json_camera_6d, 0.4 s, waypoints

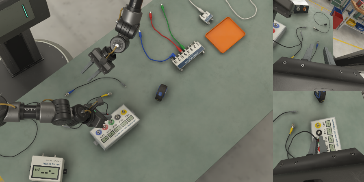R -125 110 1706, 55 7 83, 68 54 -49, 8. L -217 -70 1716, -71 62 34, -65 -76 4, 34. Camera 1748, 6 -31 -95
{"right": {"position": [-0.125, 0.110, 1.706], "rotation": [0.487, -0.837, -0.250, 0.680, 0.543, -0.492], "gripper": 0.008}, "left": {"position": [-0.217, -0.070, 1.716], "rotation": [-0.285, 0.189, -0.940, -0.647, -0.761, 0.043], "gripper": 0.034}}

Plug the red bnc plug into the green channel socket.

{"right": {"position": [-0.124, 0.112, 1.708], "rotation": [0.486, -0.838, -0.249, 0.680, 0.542, -0.493], "gripper": 0.000}, "left": {"position": [-0.217, -0.070, 1.716], "rotation": [-0.295, 0.186, -0.937, -0.639, -0.768, 0.049], "gripper": 0.034}}
